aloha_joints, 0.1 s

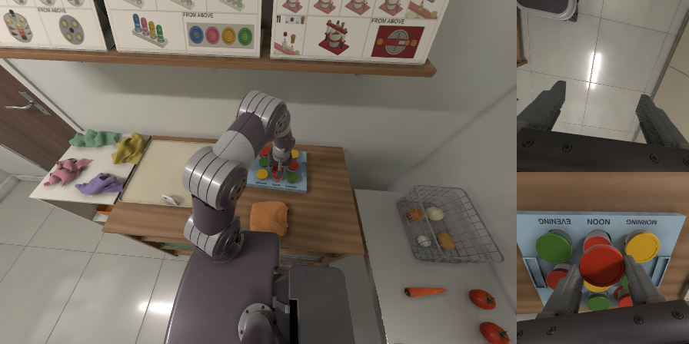R joints 118 21 49 83 14 21 -48, -109 -552 126, 2 -15 -99, 99 13 0, 56. L joints 43 16 34 99 0 31 -43, 321 432 192, 0 0 -100, 0 100 0, 94. Torso joints 806. Base. Head -86 57. Camera -56 -70 839, 4 -54 -84, -100 -7 0
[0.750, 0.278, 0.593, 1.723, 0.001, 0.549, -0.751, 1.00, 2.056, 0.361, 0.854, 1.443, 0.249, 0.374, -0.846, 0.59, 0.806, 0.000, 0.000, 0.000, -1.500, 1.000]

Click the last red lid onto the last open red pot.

[0.749, 0.278, 0.594, 1.723, 0.000, 0.548, -0.749, 1.00, 2.069, 0.366, 0.852, 1.436, 0.247, 0.369, -0.846, 0.47, 0.806, 0.000, 0.000, 0.000, -1.498, 1.000]
